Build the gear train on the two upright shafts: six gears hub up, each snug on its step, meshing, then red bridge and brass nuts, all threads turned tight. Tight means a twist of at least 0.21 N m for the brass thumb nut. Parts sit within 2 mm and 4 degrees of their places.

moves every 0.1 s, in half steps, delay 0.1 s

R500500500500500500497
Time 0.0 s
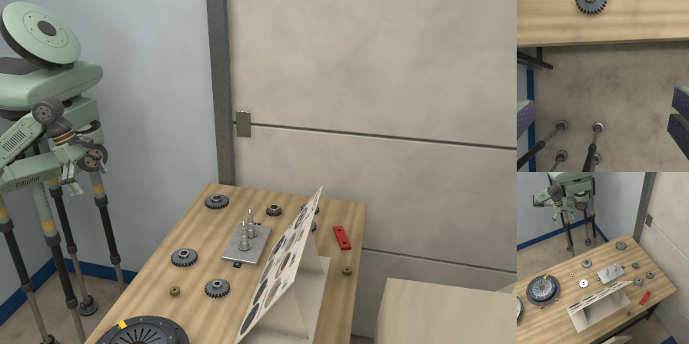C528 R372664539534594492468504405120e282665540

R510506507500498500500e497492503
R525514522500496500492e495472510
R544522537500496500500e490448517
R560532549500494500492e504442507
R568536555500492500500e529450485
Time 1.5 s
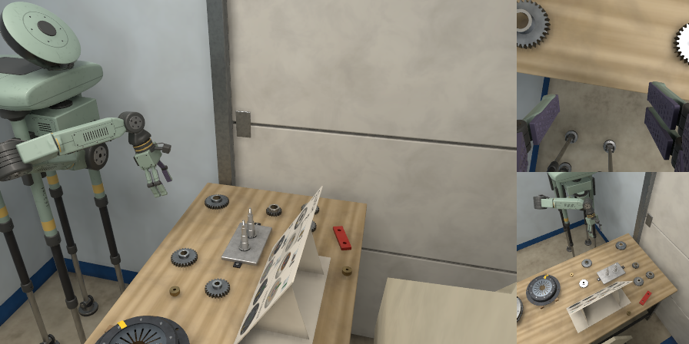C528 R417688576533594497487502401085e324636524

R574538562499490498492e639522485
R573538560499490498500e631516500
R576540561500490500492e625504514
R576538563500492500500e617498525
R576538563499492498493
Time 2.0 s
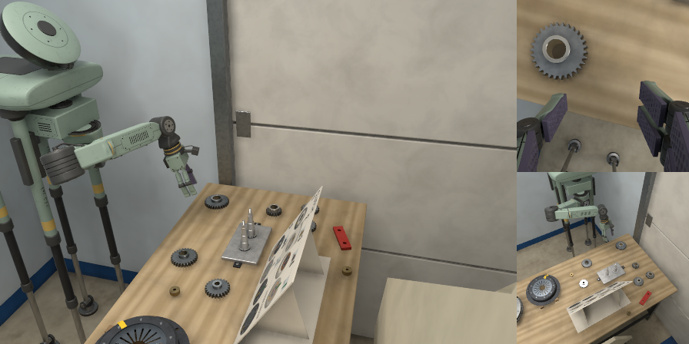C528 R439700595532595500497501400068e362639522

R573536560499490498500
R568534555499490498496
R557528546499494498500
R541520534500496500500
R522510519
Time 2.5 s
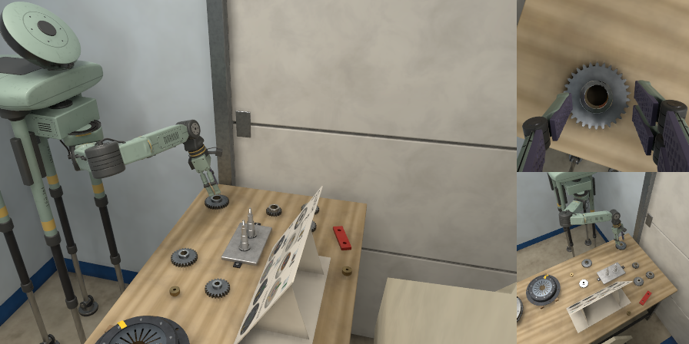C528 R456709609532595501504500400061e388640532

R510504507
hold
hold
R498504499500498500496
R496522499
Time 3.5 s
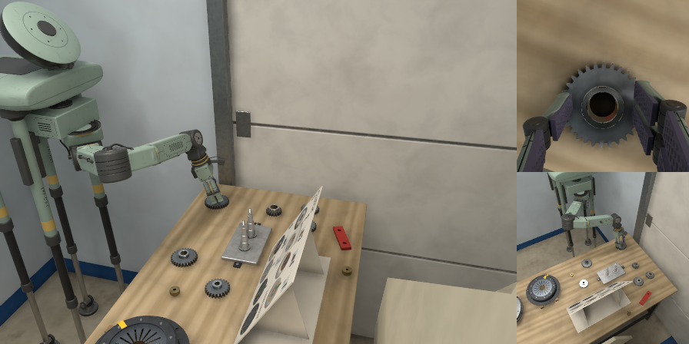C528 R457719611532595502505500400058e392645533

hold
hold
hold
hold
hold
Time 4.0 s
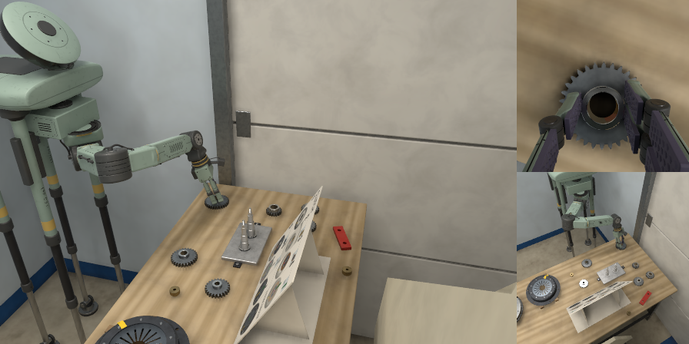C528 R457720611532595502505500400042e393645533

R502476499
R503448495
R512422482499504498500
R519408465499508498500e473476493
R533418443500514500500e479510483
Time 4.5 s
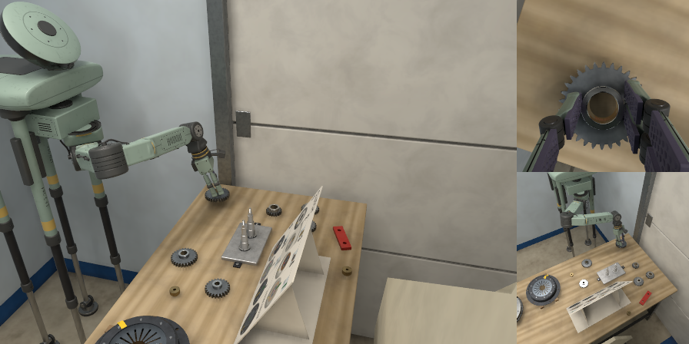C528 R459708608533595501503500400042e390641533

R544438423500518500500e482520482
R551450415499520498500e480504487
R551452415499522498500e484488496
R550452413499522498500e489488499
R550456413499520498500e494488502
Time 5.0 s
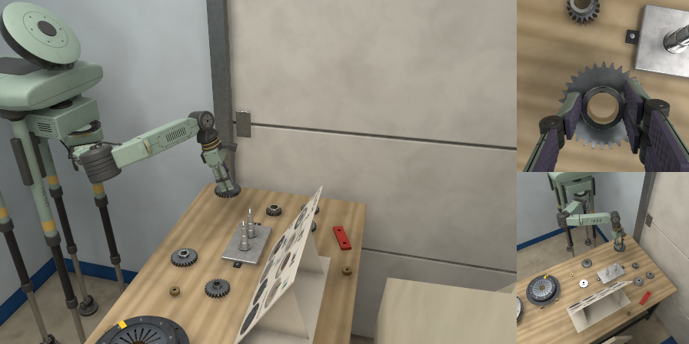C528 R472693587532595495485500401042e385642529

R553462410499520498500e499488504
R553470410500520500500
R552482412499516498500
R547494418498514499500
R536500438498510499500
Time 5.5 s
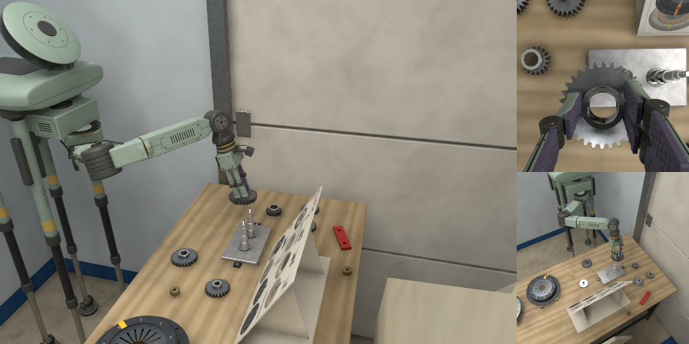C528 R486686562531595490469500405042e386641530

R524500460499506498500
R512498482
R503498495
hold
hold
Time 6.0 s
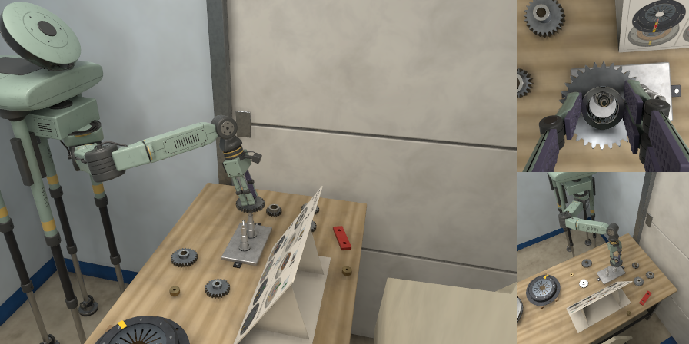C528 R491687555531594489465500406042e388642531

R499510498500502500500
R499528496
R498548499500502500500
R498558501
R498566501
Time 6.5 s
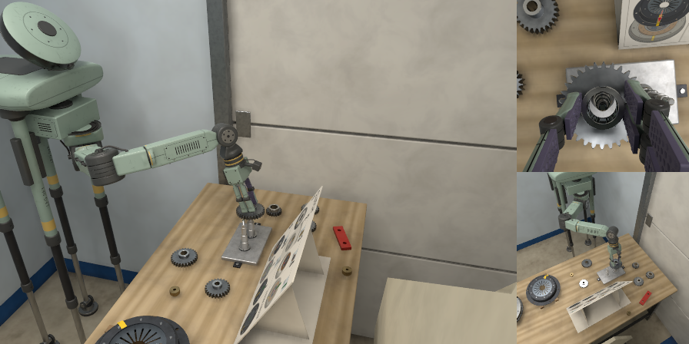C528 R491695554531594488464500407042e388645530

R498562501
R498544501
R498528501
R499518502
R498518501
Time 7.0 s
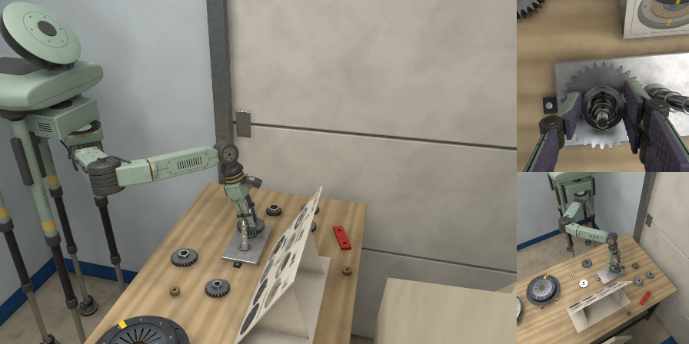C528 R491709554531594488464500407042e388652528

R498518501
R498520501
R499518502
R501512502
hold
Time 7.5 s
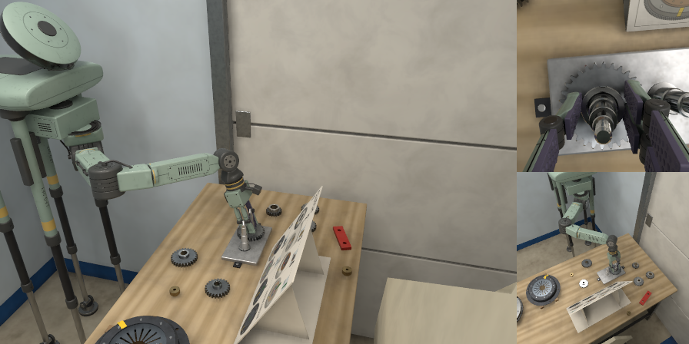C528 R491715554531594488464500407042e388655527

hold
R500504500500500500513
hold
hold
hold
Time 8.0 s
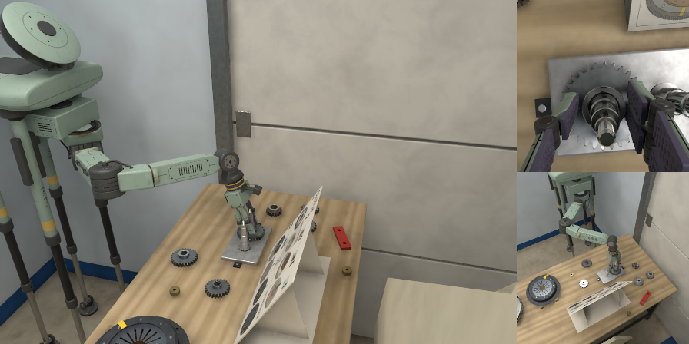C528 R491716554531594488464500407052e388655528

R498502499
hold
R499490498
R499468498
R500438500
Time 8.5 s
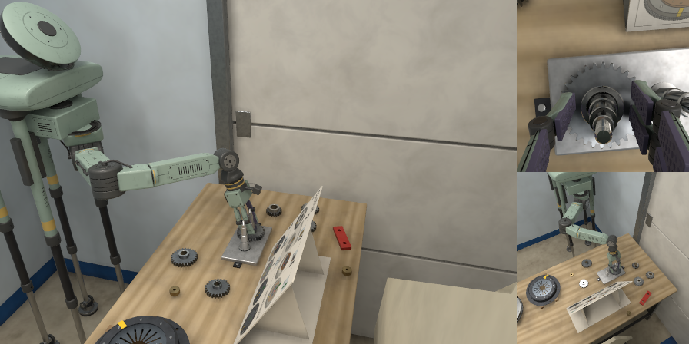C528 R491714554530595488464500407055e388655528

R501414502
R504404507500498500500
R511406518500496500500
R524428541499492498503
R539468570499486496500
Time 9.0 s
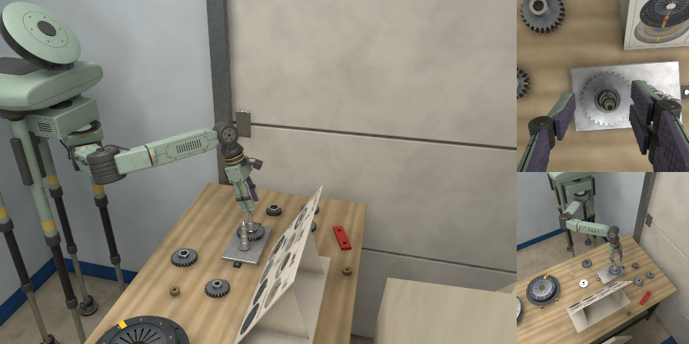C528 R492691557531594489466500406055e389645531

R547510584499482496500
R550538586499480496500
R544552575499482496500
R540564574499484496500
R538570566499486496500
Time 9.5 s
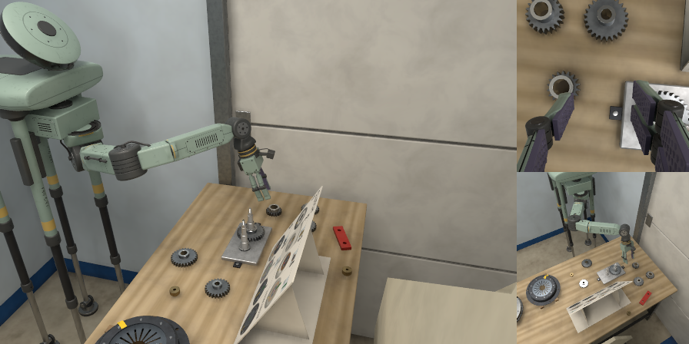C528 R504697579535593493482500402058e402646539

R534568561501486496500
R527556551501488496500
R519540536499492496500
R512522519499494498500
R504510507
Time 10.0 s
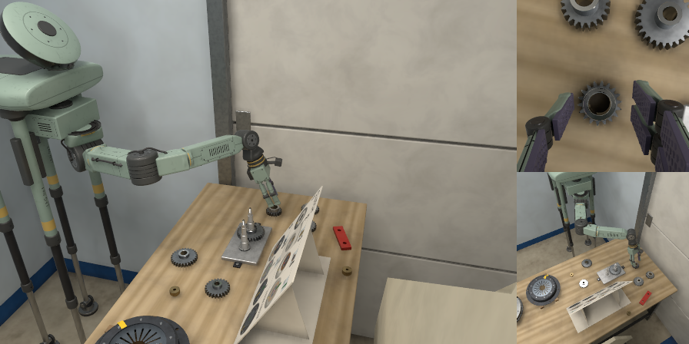C528 R511711592538592496491500400058e411655546

R501502502
hold
hold
R500516500500502500495
R498530499502502499489
R498532501
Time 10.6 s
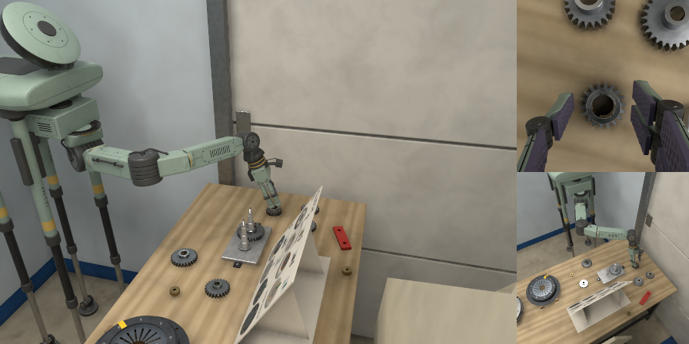C528 R512714593539592497492500400058e412656547

R500524500499500498473
R500514500
R499508498500500500500
hold
hold
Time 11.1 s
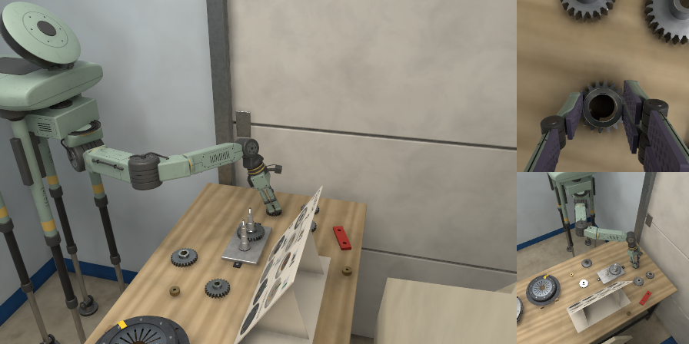C528 R512719593540592497492500400040e411658546

R499482498
R499456496
R494424485500504500500
R483408470500508500500
R474410447500514500500e467460478
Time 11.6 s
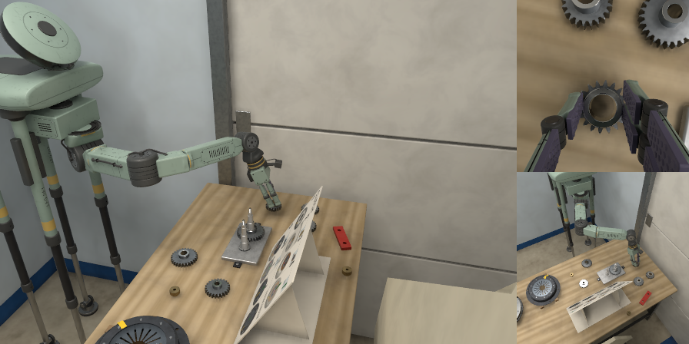C528 R511711592539592497491500400039e410654546

R468424432500520500500
R463434423500522500500
R460436418500522500500
R459448414500522500500
R458462410500522500500
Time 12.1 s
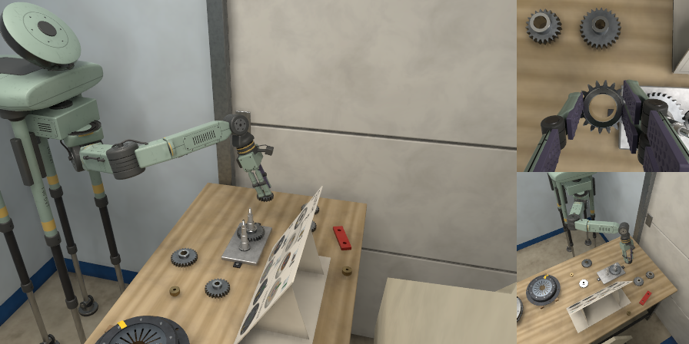C528 R502690573538592490474501404039e399644538

R454478405500522500500
R452492404500520500500
R455502409498518501500
R459506414498516501500
R469504434500512500500
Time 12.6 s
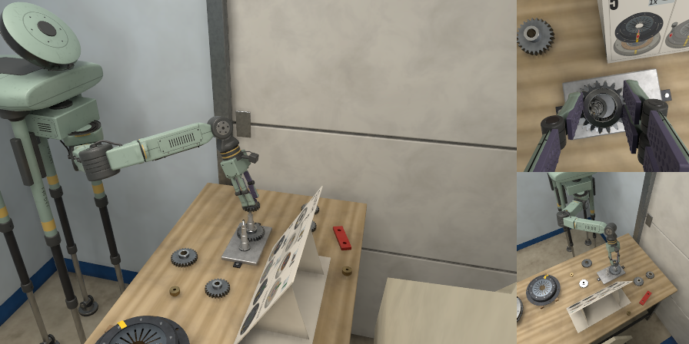C528 R490685547536592483456501410039e383641529

R479502456500508500500
R490500478
hold
R500500500500502500500
hold
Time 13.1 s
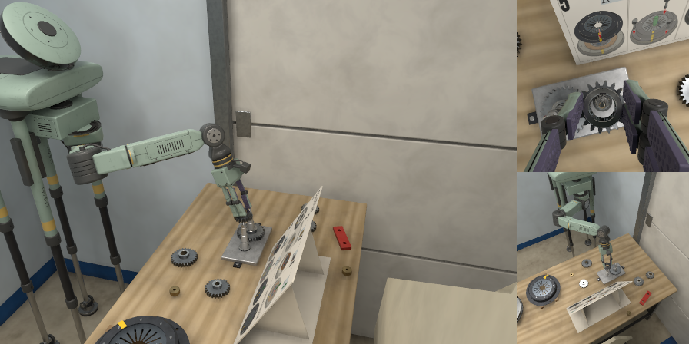C528 R485686537535592481450501413039e377642526

hold
R501514502
R501532502
R501550502
R501560502
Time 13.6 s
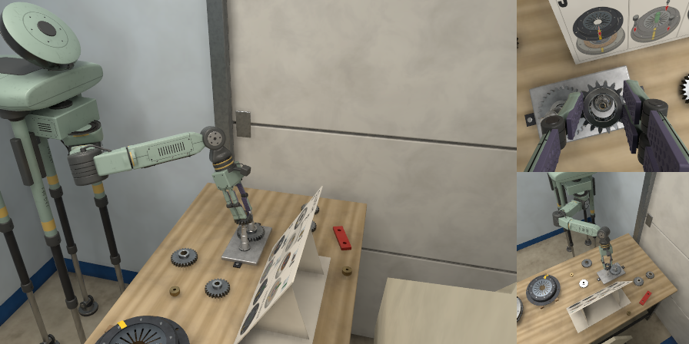C528 R485690537535592480449501414039e377643526

R500566500
R500564500
R498548501
R498532501
R498520501
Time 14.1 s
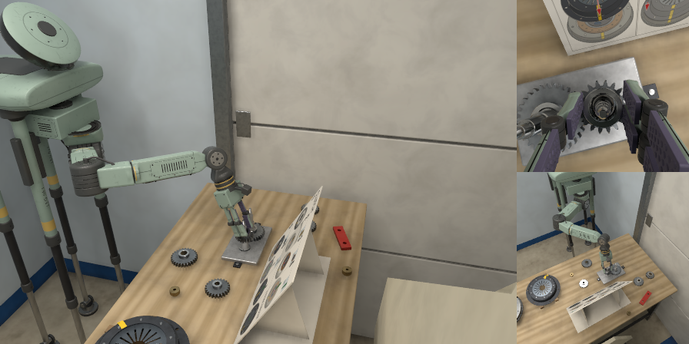C528 R485706537535592480449501414039e377650523

R500520500
R500522500
R501522502
R498518501
R500514500
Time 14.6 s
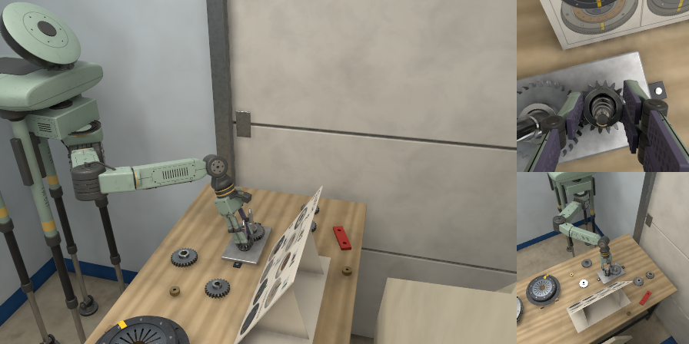C528 R485713537535592480449501414039e378653523

R500508500
hold
hold
R500500500500500500513
hold
